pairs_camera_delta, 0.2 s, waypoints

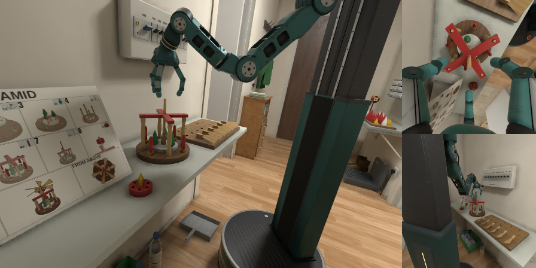R -137 -159 736, -10 94 32, 77 28 -57, 94, tips 0 -56 153, 47 27 153, -48 28 153. Base. Camera 1112, 9 -94 -32

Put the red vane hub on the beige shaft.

position x=-12 y=+35 z=-116 rotation rx=+3.3 ry=-31.0 rz=-11.1 grip=+4 thumb thumb_x=+0 thumb_y=-1 thumb_z=+0 index index_x=+2 index_y=+1 index_z=+0 middle middle_x=-2 middle_y=+1 middle_z=+0
